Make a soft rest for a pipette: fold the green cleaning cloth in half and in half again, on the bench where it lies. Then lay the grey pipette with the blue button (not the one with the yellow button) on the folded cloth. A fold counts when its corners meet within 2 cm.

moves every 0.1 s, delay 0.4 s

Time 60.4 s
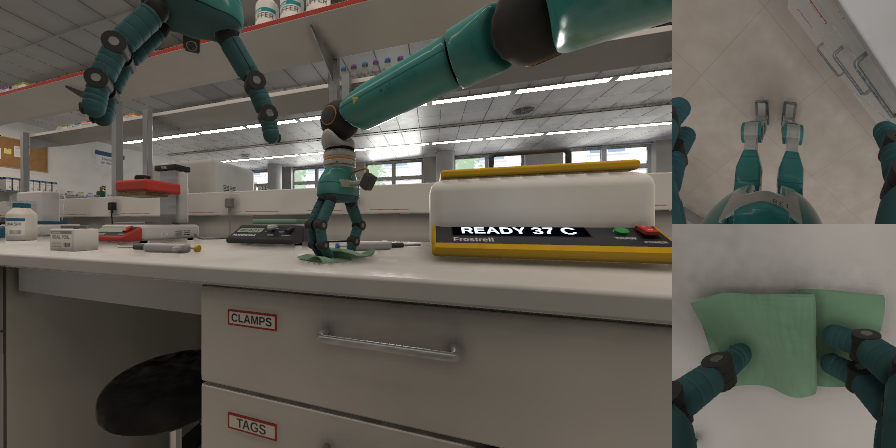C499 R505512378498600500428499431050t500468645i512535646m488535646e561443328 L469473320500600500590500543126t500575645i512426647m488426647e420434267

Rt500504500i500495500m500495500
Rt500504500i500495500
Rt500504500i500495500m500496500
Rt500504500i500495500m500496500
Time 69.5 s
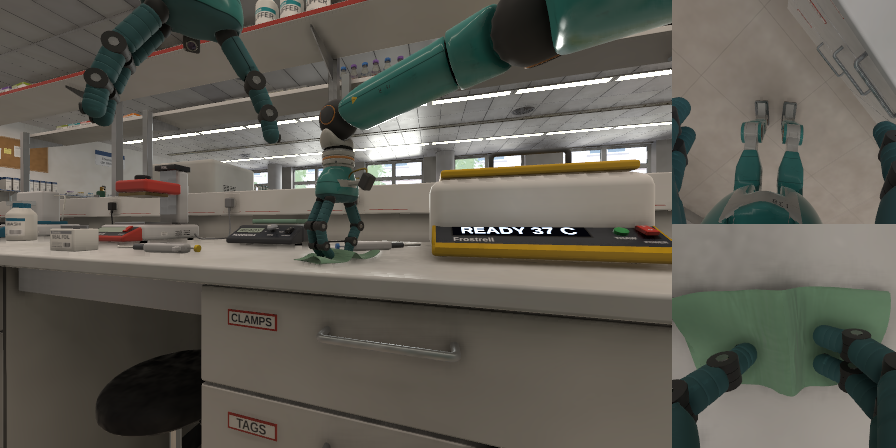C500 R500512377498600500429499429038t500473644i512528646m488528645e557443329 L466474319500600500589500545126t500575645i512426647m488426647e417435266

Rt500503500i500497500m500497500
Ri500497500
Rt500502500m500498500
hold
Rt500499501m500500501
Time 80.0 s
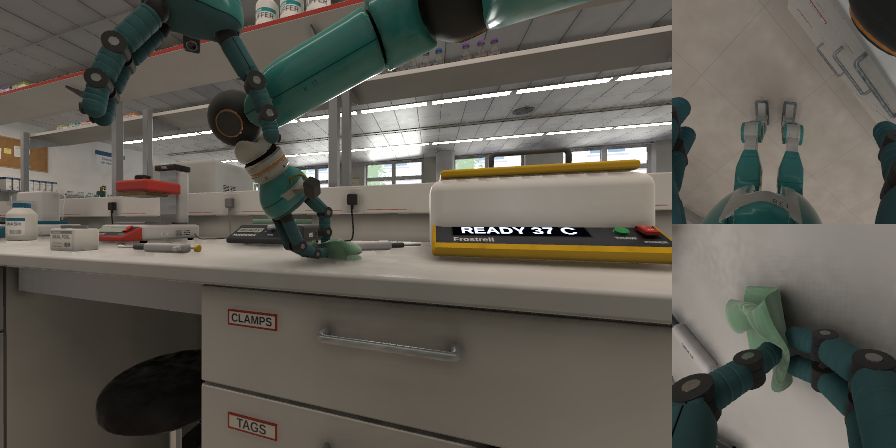C499 R498510371546577545445564447001t500490644i512509646m488508645e539439325 L470473320500600500590500543126t500575645i512426647m488426647e420434267

R501500500t500501499i500500499m500501500
R501499500t500490501i500512501m500512501
Rt500479501i500522501m500522501e498496499
R499498500t500478501i500522501m500522501
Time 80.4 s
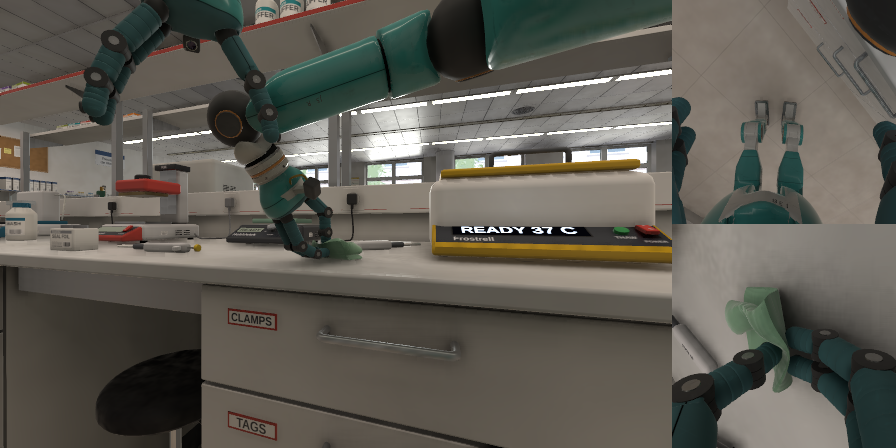C499 R498510371546577545445564447001t500490644i512509646m488508645e542448329 L469473320500600500590500543126t500575645i512426647m488426647e420434267

Re497492497
R500500500i500510500m500510500
R496495496i500509501m500509501
R492488492i500510501m500510501
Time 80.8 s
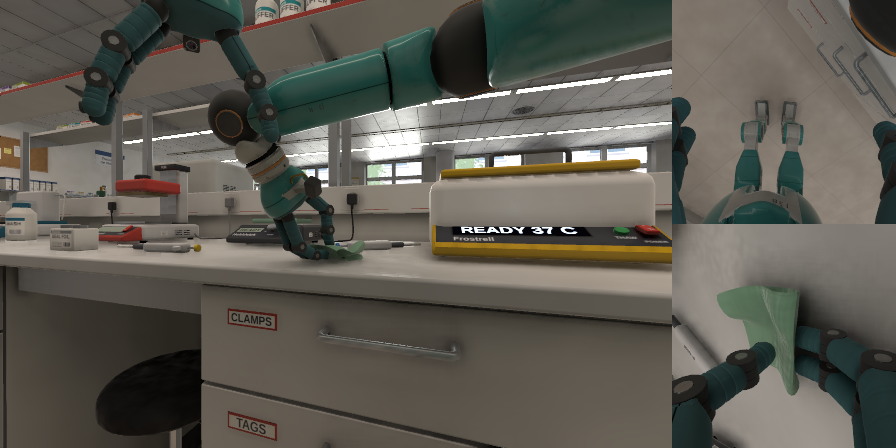C499 R498510371546576545445564447020t500481645i512518646m488518646e543451330 L469473320500600500590500543126t500575645i512426647m488426647e420434267

R489483490i500505500m500505500
R489481490i500499500m500499500
R494483495496501505500e501488496
R501488503490500510500e513484497
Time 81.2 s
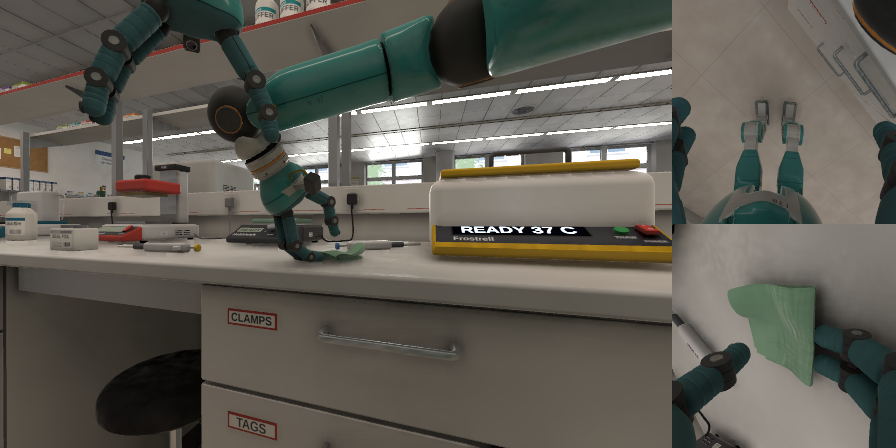C500 R493508370546577545446564446047t500466645i512531646m488531646e539449329 L466473319500600500589500545126t500575645i512426647m488426647e417435266

R509492512484500516500e527490501
R513495518481500520500e534501505
R515498521479500522500
R515498520480500521500
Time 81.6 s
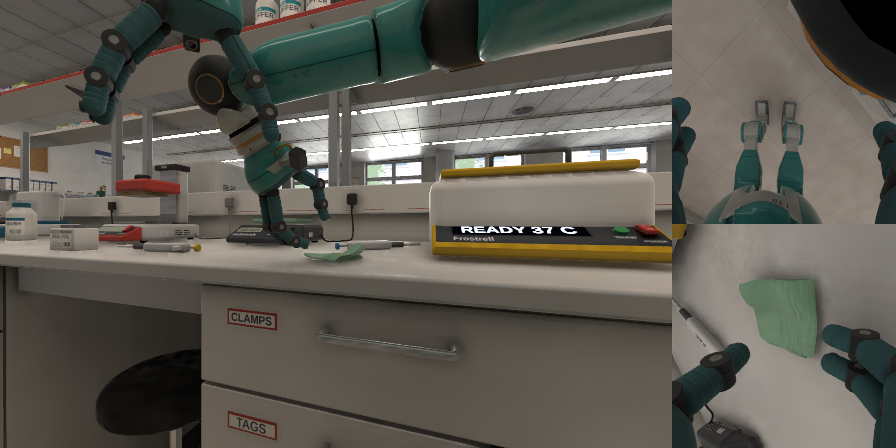C499 R493501367546577544445564446052t500466645i512535647m488535647e540444327 L469473320500600500590500543126t500575645i512426647m488426647e420434267

R513498517484500518500
R509498512488500513500
R505499507493500507500
R502500502
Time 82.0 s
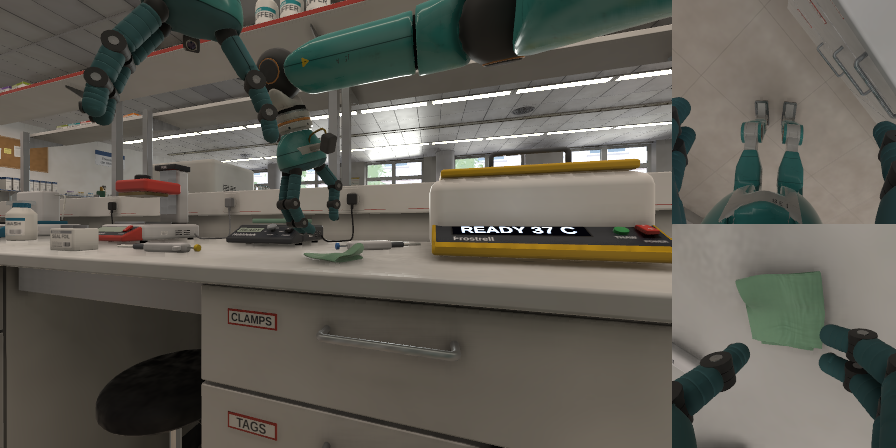C500 R492499372524594523433533434050t500466645i512533647m488533647e549444329 L466474319500600500589500545126t500575645i512426647m488426647e417435266

hold
R500500500500500500500
hold
Rt500502500i500498500m500498500
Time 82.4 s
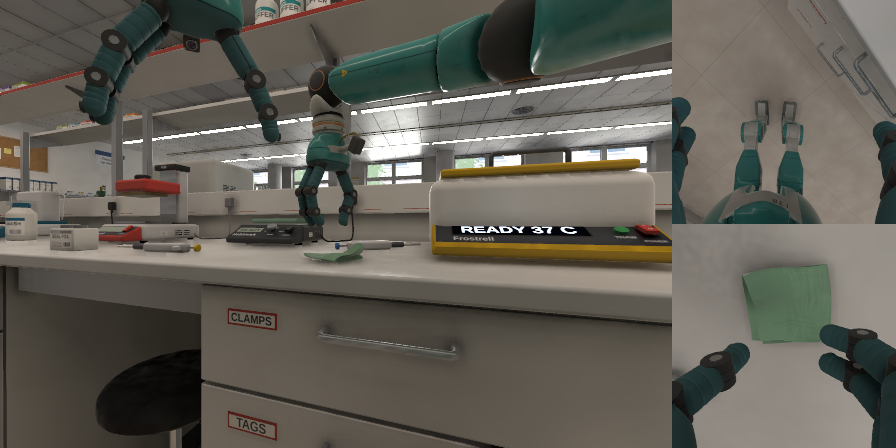C500 R497498378501600501429501430050t500466645i512533647m488533647e554448330 L466473319500600500589500545126t500575645i512426647m488426647e417434266

R504500506502494499500t500505500i500495500m500495500
R510499514504487499500i500495500m500495500
R517499523505480499500t500505499i500496499m500496499
R522500529506474498500t500501500i500499500m500499500
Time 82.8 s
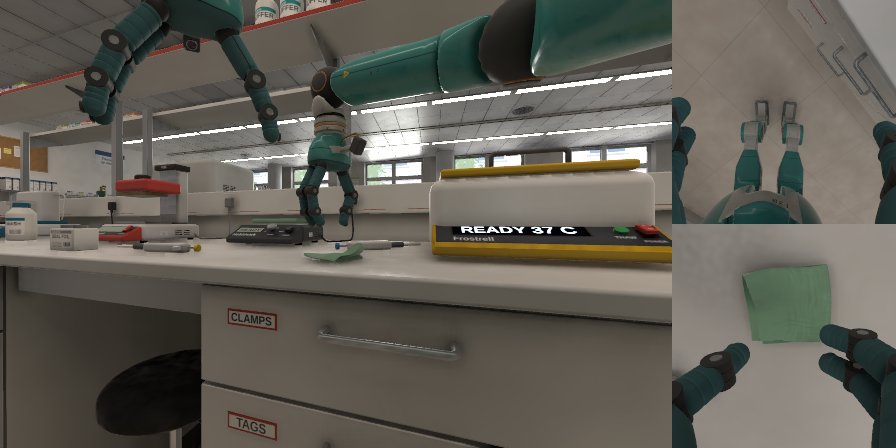C500 R497498378500600500429500430050t500466645i512533647m488533647e554448330 L466473319500600500589500545126t500575645i512426647m488426647e417434266

R525500533507471498500i500499500m500499500
R525499534508470498500
R525499533509470498500
R525499533509470498500
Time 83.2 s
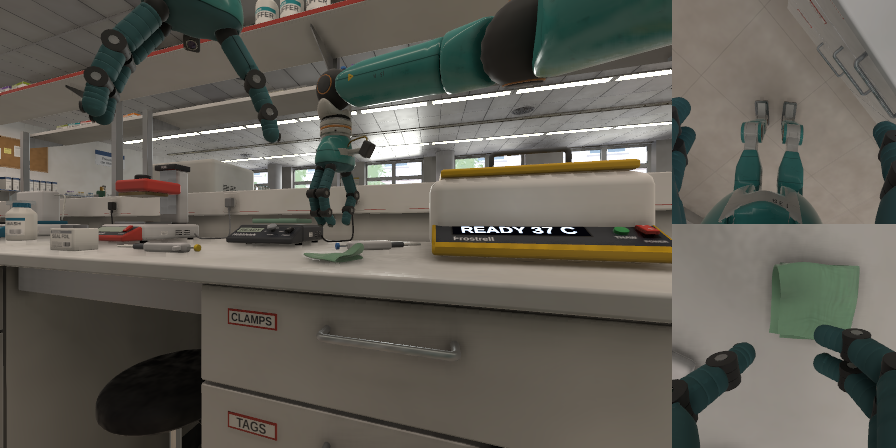C499 R505497384500600505441504419041t500471645i512529647m488529646e559448330 L469473320500600500590500543126t500575645i512426647m488426647e420434267

R525499533508471498500
R523500532507472498500
R519500526506476499500
R514500519505483499500
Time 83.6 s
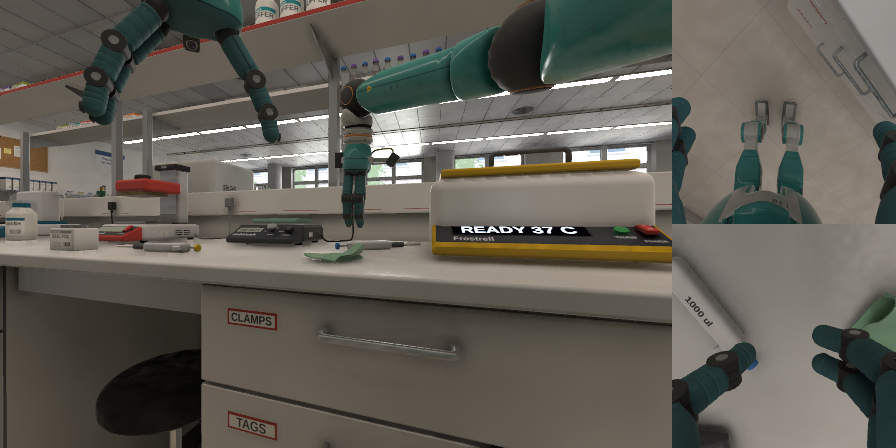C499 R515497397499599515476514404040t500471645i512528646m488528646e562450330 L469473320500600500590500543126t500575645i512426647m488426647e420434267

R508500511503490499500
hold
hold
R500500500501500500500
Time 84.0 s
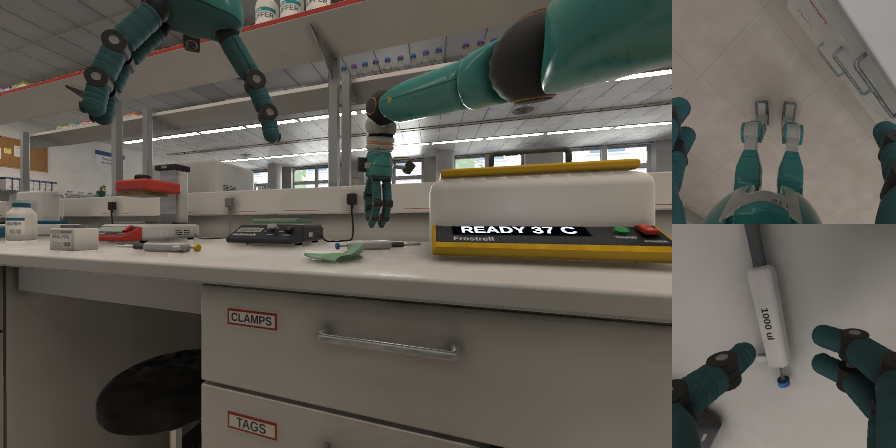C500 R521497413492597525522526406040t500471645i512528646m488528646e558453332 L466473319500600500589500545126t500575645i512426647m488426647e417434266

hold
hold
R494511502t500501500
R489522504
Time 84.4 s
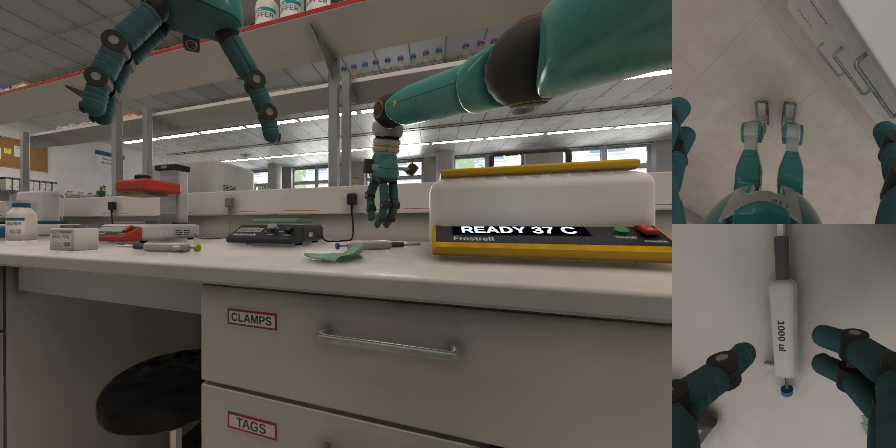C499 R528497415491596527529528409040t500471645i512528646m488528646e561454331 L469473320500600500590500543126t500575645i512426647m488426647e420434267

R489524505
R493520505
R496518504
R499515504
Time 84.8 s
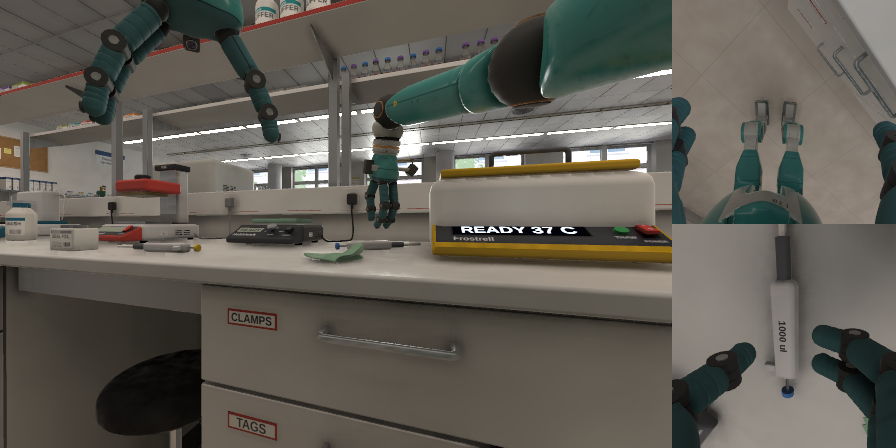C500 R523497416491596527531529409040t500471645i512528646m488528646e557455332 L466473319500600500589500545126t500575645i512426647m488426647e417434266

R499509503
hold
hold
Rt500504500i500496500m500496500
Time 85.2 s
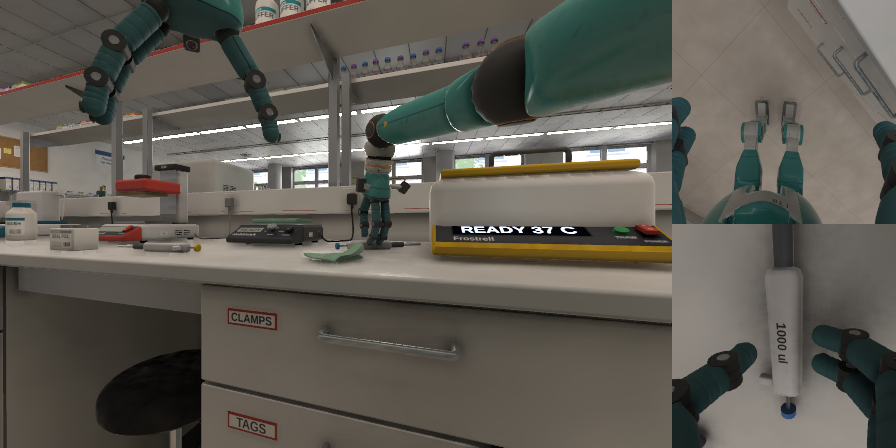C499 R524507417491596527529529409039t500472645i512528646m488528646e557459333 L469473320500600500590500543126t500575645i512426647m488426647e420434267

R500501500t500505500i500495500m500495500
Rt500505500
Rt500505500i500495500m500495500
Rt500505500i500495500m500496500
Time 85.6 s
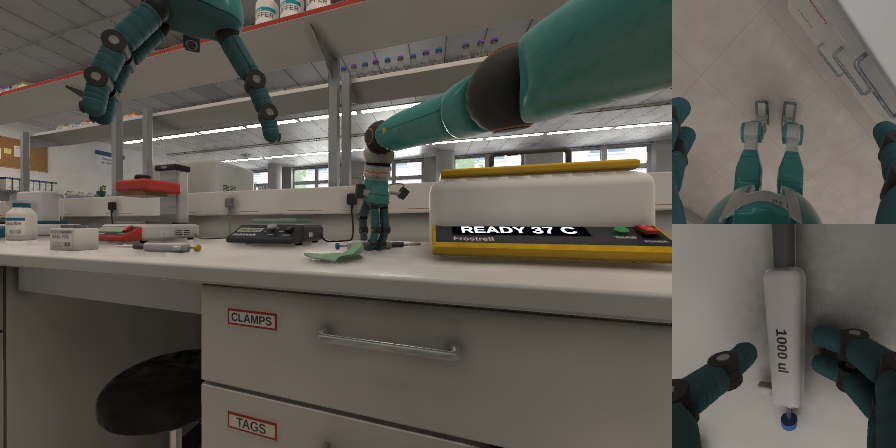C500 R518510418491596527531529409039t500472645i512528646m488528646e552461333 L466473319500600500589500545126t500575645i512426647m488426647e417434266

Rt500505500m500496500
R500498500t500499500i500501500m500495500
R499490498t500503498i500498499m500498499
R497480495t500508497i500494498m500496498
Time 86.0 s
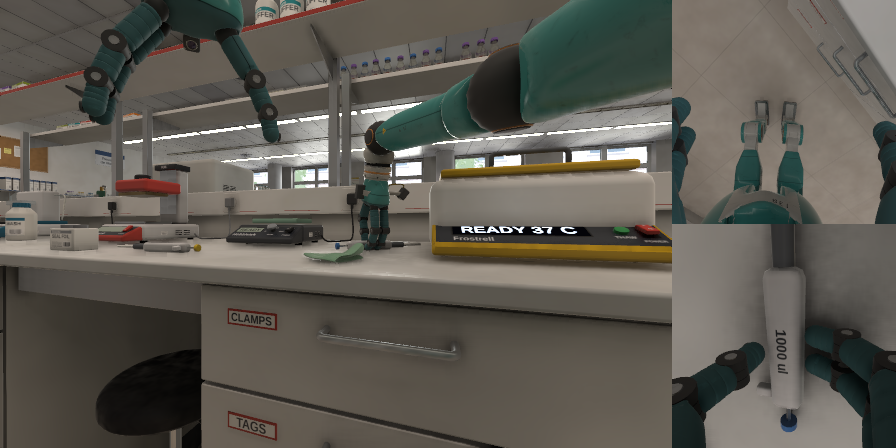C499 R524510418491596527529529409028t500477645i512523646m488523646e556461333 L469473320500600500590500543126t500575645i512426647m488426647e420434267

R494474488t500512496i500491498m500494498
R490475480500499500500i500493498m500494498
R485483470500494500500t500498502i500500501m500500501
R481490462500489500500t500498503i500499502m500499502e532485494
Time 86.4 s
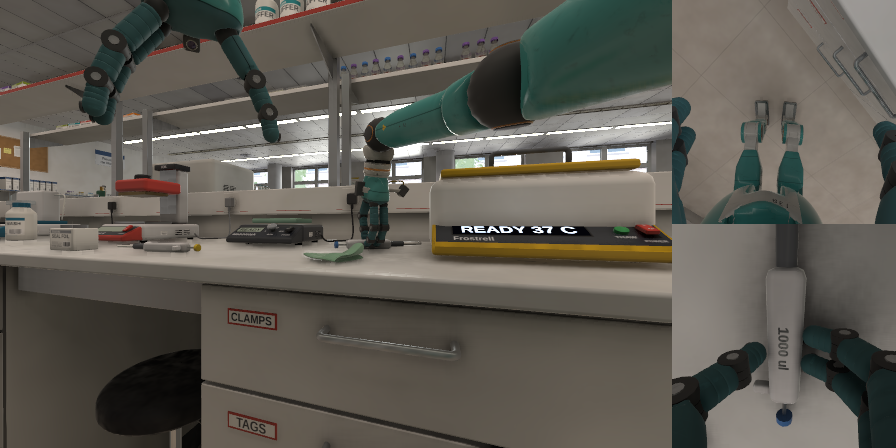C499 R523507418491596527529529409023t500480645i512521646m488519646e556460333 L469473320500600500590500543126t500575645i512426647m488426647e420434267

R478496457499486500500t500499503m500499502
R476498454499484500500t500502501i500497501m500497501
R476500453499483500500t500504500i500495500m500495500
R476500454500483500500t500505500i500495500m500495500
